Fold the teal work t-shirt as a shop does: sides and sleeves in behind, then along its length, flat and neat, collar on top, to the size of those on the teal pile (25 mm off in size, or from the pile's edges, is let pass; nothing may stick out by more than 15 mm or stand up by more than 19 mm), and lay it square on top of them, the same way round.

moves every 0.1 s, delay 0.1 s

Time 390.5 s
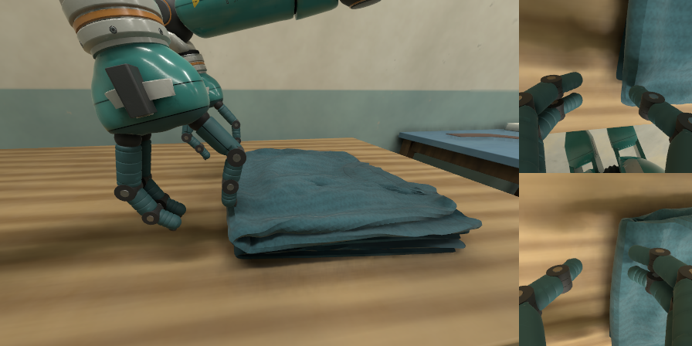C524 R475524342522598504596478519045t500468645i512530647m488530647e536457326 L483524288521598503596479518045t500532646i512470647m488469647e407446254 E470524

R505483501499500506500 L505483501499500506500e514483504
R507483502499500505500 L506483501499500505500e516483504
R507483502499500505500 L507483501499500505500
R507485502499500505500 L508484501500500505500
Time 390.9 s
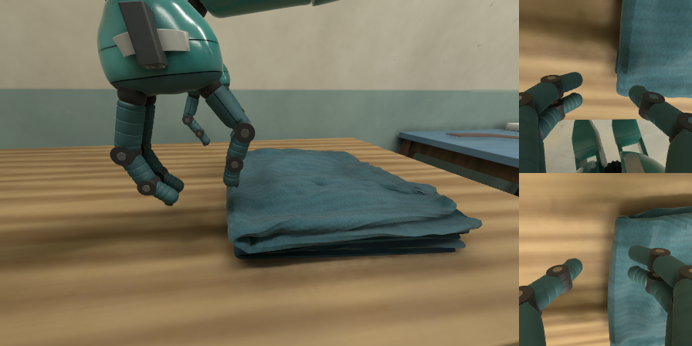C524 R477517342512599502597488519045t500468645i512530647m488530647e543454327 L484517288512599501598488518045t500532646i512470647m488469647e413439255 E470524

R508487502499501504500 L508486502500500505500
R509488503499501504500 L508487502499500504500
R509489503500500504500 L509489502499500504500
R509490502500500503500 L509490502500500503500
